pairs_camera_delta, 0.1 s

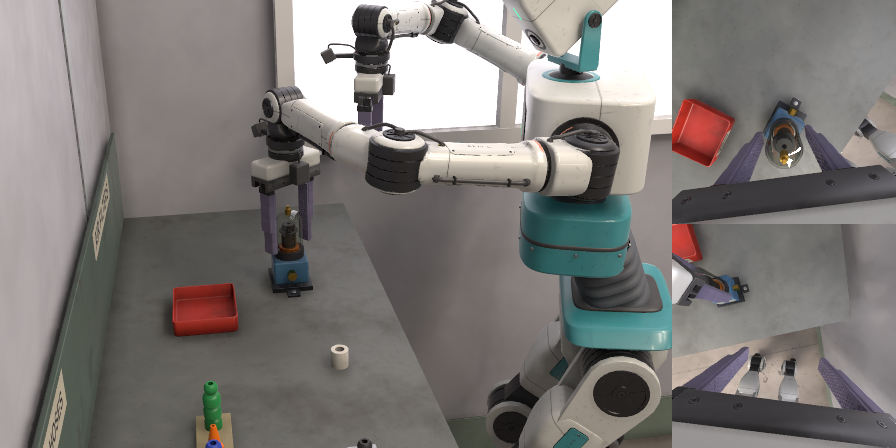R 70 -142 1727, 1 92 39, 20 -39 90, 128. L -89 29 1615, 1 92 39, 69 -29 66, 76. Camera 748, -1 -92 -39

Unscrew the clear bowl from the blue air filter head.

L: position x=+0 y=+0 z=+0 grip=-40
